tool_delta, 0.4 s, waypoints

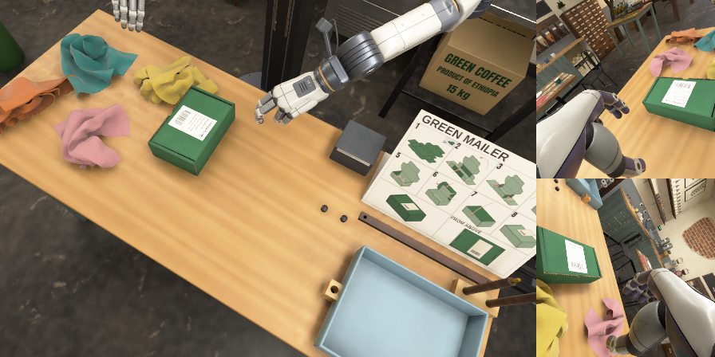R -299 634 744, -24 91 -35, 34 -26 -90, 69, tips 15 5 124, 21 88 125, 4 89 125, -13 89 122, -27 91 109. L 66 643 477, -23 97 9, 89 17 42, 73, tips 15 -3 124, 24 -90 125, 6 -91 125, -10 -40 66, -21 -39 60. Base. Camera 884, 6 90 43, 100 -7 0

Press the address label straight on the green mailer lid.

done
